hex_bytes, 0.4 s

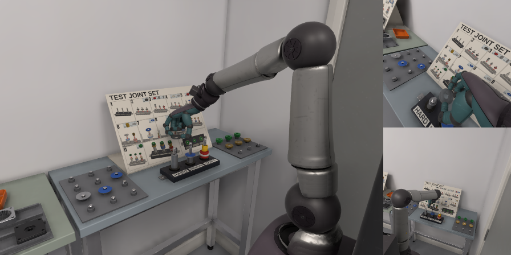R -46 315 811, -13 97 -22, -87 0 50, 20, tips 17 22 107, 17 70 108, 6 44 68, -10 41 61, -21 41 55. Base. Camera 428, 1 32 95, 100 -3 0

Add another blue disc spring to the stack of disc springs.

66B6F68697FF7F881ED2D800800800800800800800800800800800800800800800800800800
